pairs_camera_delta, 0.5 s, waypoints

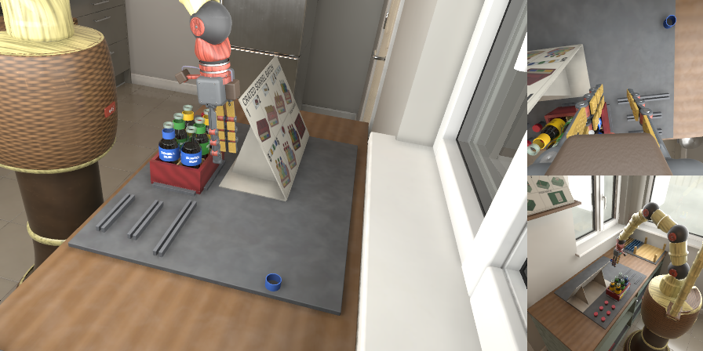R -95 -61 943, 3 86 51, -31 49 -81, 48. Base. Camera 649, 9 -84 -53

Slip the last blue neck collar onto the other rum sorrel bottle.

position x=+82 y=+161 z=-94 rotation rx=-2.3 ry=+5.7 rz=+0.3
